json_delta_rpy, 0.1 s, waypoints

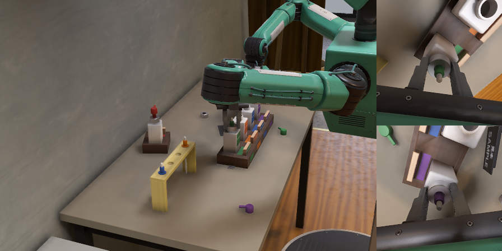R 462 -113 130, 0 0 -100, 83 56 0, 35. L 443 185 134, 0 0 -100, -87 -49 0, 35. Base. Camera -104 1645 867, 40 -81 -43, -90 -43 -3

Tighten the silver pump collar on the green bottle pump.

{"right": {"position": {"x": 0.1, "y": -0.8, "z": 0.7}, "rotation": {"roll": 0.0, "pitch": 0.1, "yaw": -1.1}, "grip": 0.23}, "left": {"position": {"x": 0.4, "y": 0.1, "z": -0.7}, "rotation": {"roll": 0.0, "pitch": 0.0, "yaw": -0.4}, "grip": 0.23}, "base": {"forward": 0.3, "left": 0.6, "turn_left": 0.0}}
